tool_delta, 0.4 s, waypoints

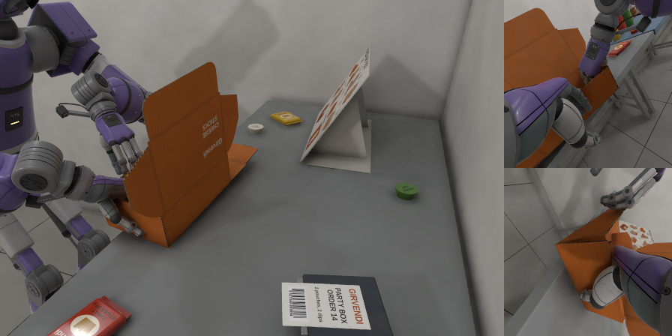R -219 462 604, 58 77 -28, 38 4 92, 4, tips 14 36 123, 18 57 123, 4 55 123, -12 53 120. L -305 426 778, 17 97 -16, -63 23 74, 44, tips 15 -17 125, 21 -76 125, 4 -76 125, -13 -77 121. Base. Camera 1336, 0 47 88, 100 0 0

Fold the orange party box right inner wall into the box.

R504502500497498499496t503520492i503491497m500497499r500501501 L501506501499499500499t500500500i500500501m500500500r500499501
